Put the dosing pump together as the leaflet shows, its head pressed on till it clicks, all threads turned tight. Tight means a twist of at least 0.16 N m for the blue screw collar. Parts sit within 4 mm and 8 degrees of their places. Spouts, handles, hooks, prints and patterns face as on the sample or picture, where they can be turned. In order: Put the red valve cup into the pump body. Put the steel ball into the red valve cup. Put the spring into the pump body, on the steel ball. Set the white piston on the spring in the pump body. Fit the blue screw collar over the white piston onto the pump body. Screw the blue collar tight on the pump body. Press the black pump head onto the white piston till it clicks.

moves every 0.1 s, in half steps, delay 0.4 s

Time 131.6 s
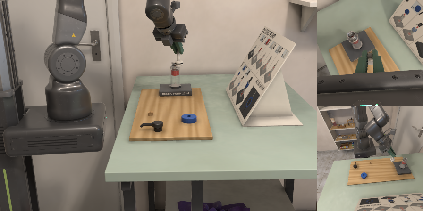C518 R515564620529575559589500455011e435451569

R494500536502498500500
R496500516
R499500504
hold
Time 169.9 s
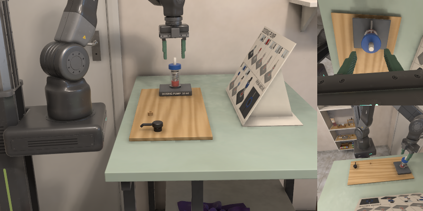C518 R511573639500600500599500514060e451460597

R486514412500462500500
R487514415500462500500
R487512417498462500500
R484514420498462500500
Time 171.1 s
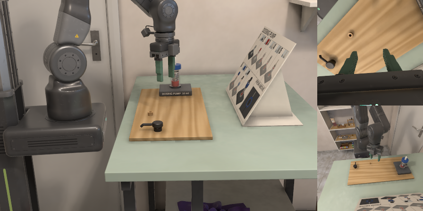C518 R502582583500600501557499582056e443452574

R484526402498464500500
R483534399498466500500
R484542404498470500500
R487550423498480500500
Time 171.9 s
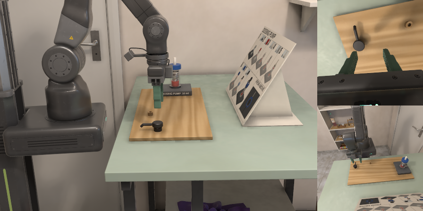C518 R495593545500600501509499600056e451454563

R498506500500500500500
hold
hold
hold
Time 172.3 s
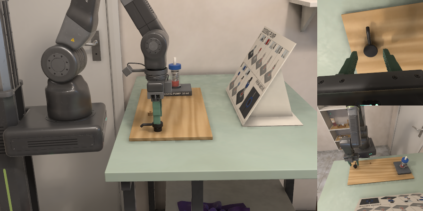C518 R494602539500600501507499600056e463458559

hold
R499498504
hold
R499500504
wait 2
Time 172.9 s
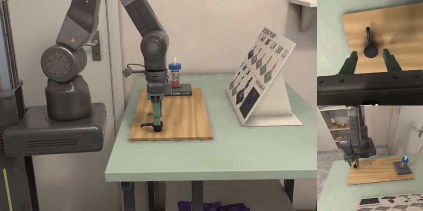C518 R494602539500600501507499600056e464459558

hold
R498512500
R498524500498500500500
R498526500
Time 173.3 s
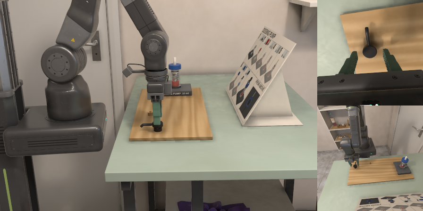C518 R494602539500600501507499600056e464459559

R498520500
R498512500500500500500
hold
hold
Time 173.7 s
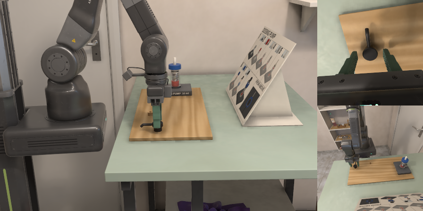C518 R494606539500600500507500600056e467460558

R500498500500500500460
R500498500500500500460
R498498500500500500460
hold
hold
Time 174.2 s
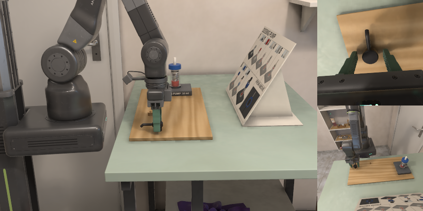C518 R494608539500600500507500600056e471462558

R500500502500500500465
hold
hold
hold
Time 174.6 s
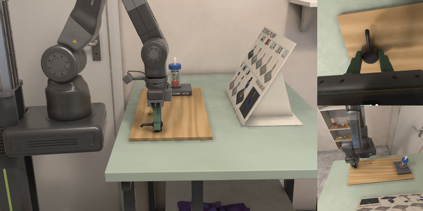C518 R494608539500600500507500600033e470462558

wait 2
R500484500
R500464502
R498436508500496500500
R499416514500490500500
R502404527500480500500
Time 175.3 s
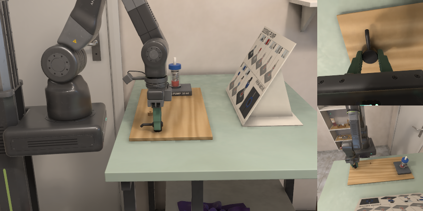C518 R494607539500600500507500600032e470462558

R503404542500472500500
R505412557500466500500
R507426565500464500500
R509444574502462500500
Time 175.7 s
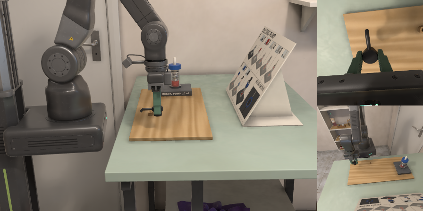C518 R494593541500600500502500600032e455455560

R508458578502462500500
R508470578502462500500
R508478578500462500500
R510488578500462500500
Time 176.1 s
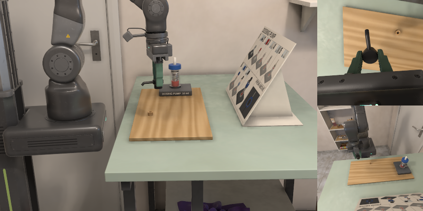C518 R496575553500600499477501597032e434451564

R510492578502462500500
R508498578502462500500
R508500578502462500500
R508502578502462500500
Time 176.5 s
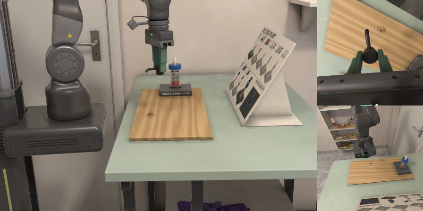C518 R498569570500600499450501587032e428450565

R508500578502464500500
R508500578500464500500
R508500580500462500500
R509502582502462500500
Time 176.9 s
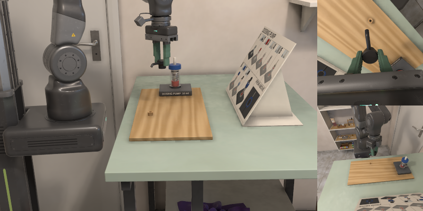C518 R499569587500600500428500569032e430450568

R510502587502462500500
R511500591500462500500
R510500597500462500500
R509500603502466500500
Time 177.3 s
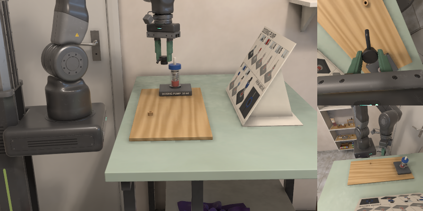C518 R501569604500600499412500547032e435451574

R511500603502470500500
R511500593502478500500
R508500578502486500500
R506500555
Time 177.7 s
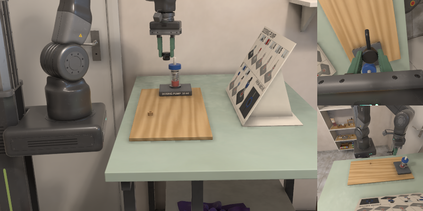C518 R504569624500600499402500521032e441454583

R502500535
R501498515
R499498504
R499498498500498500500
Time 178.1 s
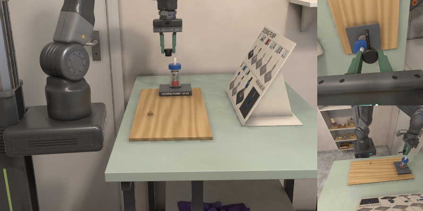C518 R506569643499600499400500506032e447457594

hold
hold
hold
hold
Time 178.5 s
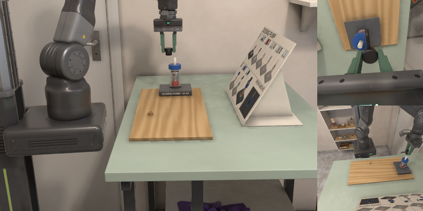C518 R506569647499600500400500507032e448459597

R499498496
R499498494
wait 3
R510500492
R524500487
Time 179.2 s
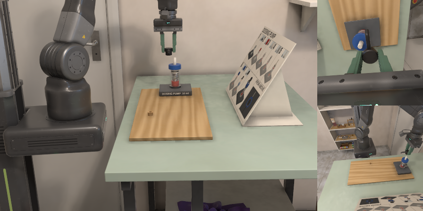C518 R506569646499600500400499506032e448459597

R528502484
R524502487
R512504491500500498500
R503506495
R499510498
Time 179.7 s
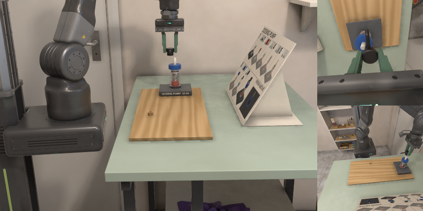C518 R509569645499600500400499506032e449459597

R498512500
R499516498
R499518498
R499522498
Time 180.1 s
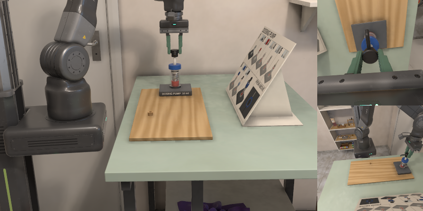C518 R512571643500600500400500506032e451460598

R499524498
R499532498
R499536498
R499528498
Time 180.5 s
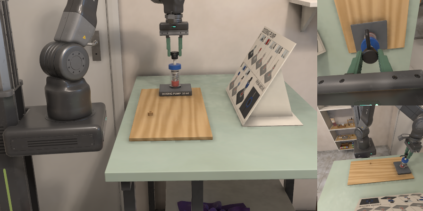C518 R512573643500600500400500506032e452460599

hold
hold
R500516498
R500506498500500502518
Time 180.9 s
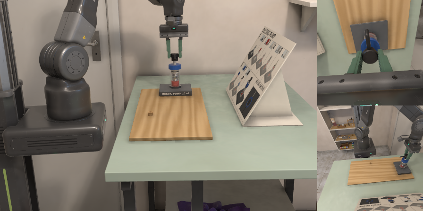C518 R512575643501600500400501506032e452461599

R499504498
R499504498
hold
hold
hold
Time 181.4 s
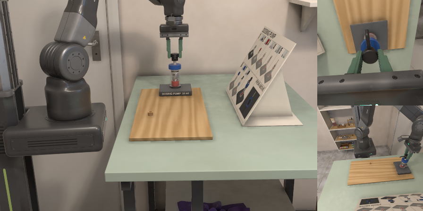C518 R512575643500600500400500506032e452461599

hold
hold
R499482498500500500520
R499464498
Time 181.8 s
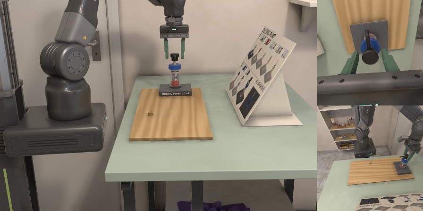C518 R512575643500600500400500506050e453461599

R495442495
R492432492
R483434484
R474450478
R474466478
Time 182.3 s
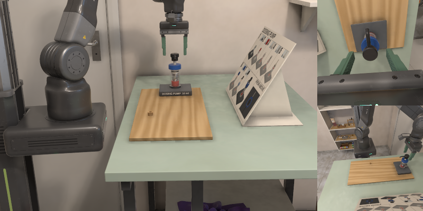C518 R512570643500600500400500506070e451460598

R480480481
R490490489
hold
R499500498
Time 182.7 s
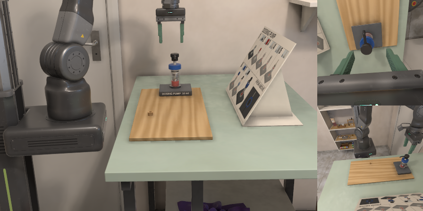C518 R508558640500600500400500506070e445456591

hold
hold
hold
hold
hold
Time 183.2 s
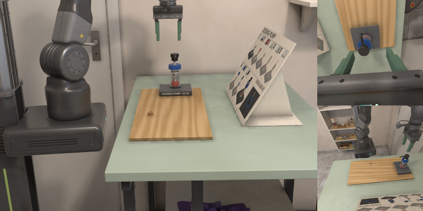C518 R506556638500600500400500506070e442455588

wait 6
R500500498500500498500
hold
R499498498
hold
hold
hold
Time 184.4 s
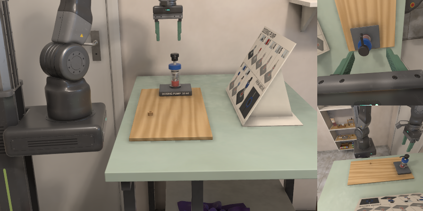C518 R506556638500600500400500506070e442455588

done
